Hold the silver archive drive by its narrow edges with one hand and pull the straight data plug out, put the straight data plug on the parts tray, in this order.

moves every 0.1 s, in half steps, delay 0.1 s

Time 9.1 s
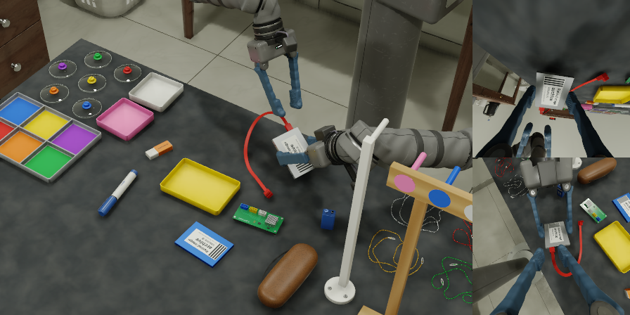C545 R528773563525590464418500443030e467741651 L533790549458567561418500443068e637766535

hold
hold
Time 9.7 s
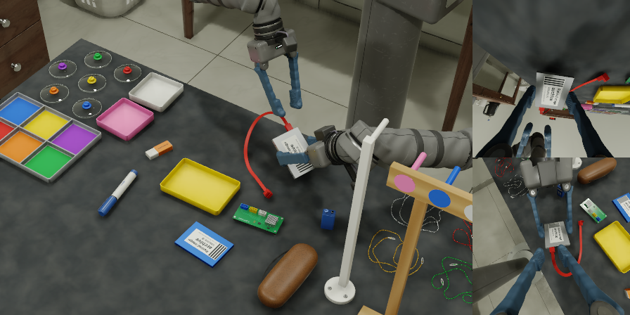C545 R528773563525590464418500443030e467741651 L533790549458567561418500443068e637766535

R500502500
R502514495
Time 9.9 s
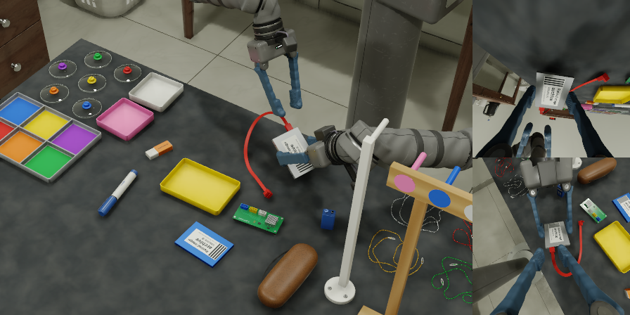C545 R528773563525590464418500443030e467741651 L533790549458567561418500443068e637766535

R505528492
R510544486
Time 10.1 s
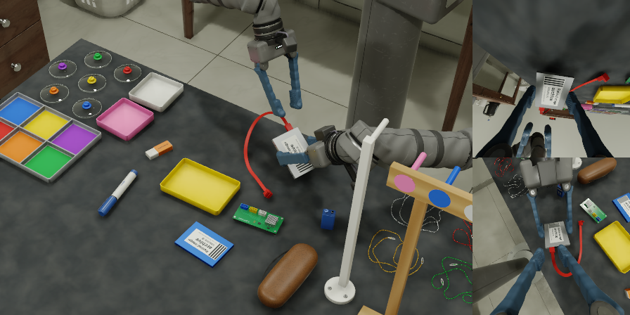C545 R528774563525590464418500443030e467741651 L533790549458567561418500443068e637766535

R511552485
R508546486
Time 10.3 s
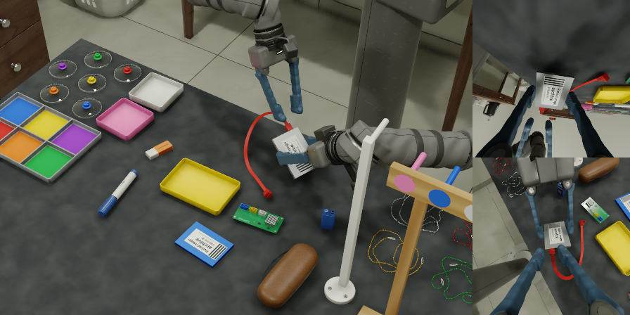C545 R529777562525590464418500442030e469743651 L533790549458567561418500443068e637766535

R505532492
R502516495
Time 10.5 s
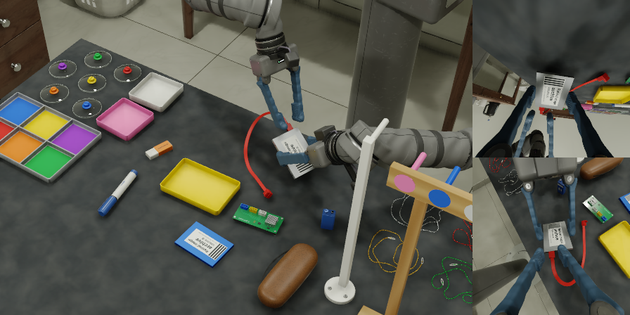C545 R530782560525590464418500442030e470745651 L533790549458567561418500443068e637766535

hold
hold
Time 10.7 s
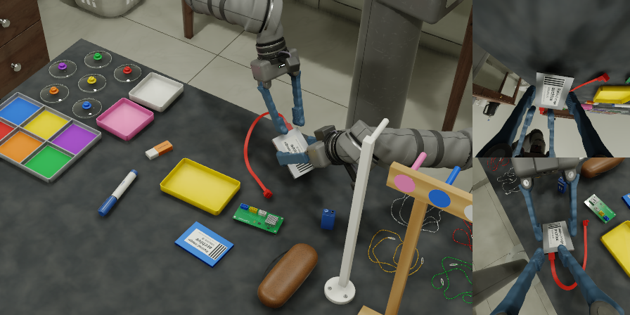C545 R530784560525590464418500443030e471746651 L533790549458567561418500443068e637766535

hold
R500500500499500498470
hold
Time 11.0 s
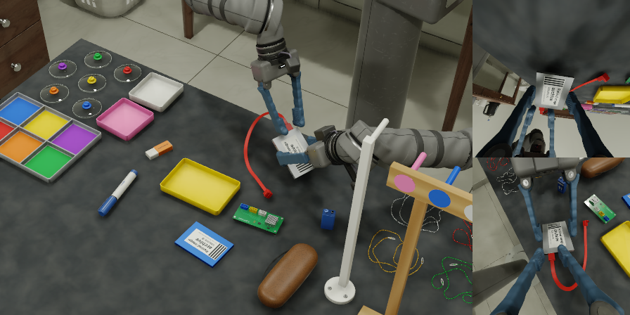C545 R530784560525590464418500443030e471746651 L533790549458567561418500443068e637766535

R500500500
hold
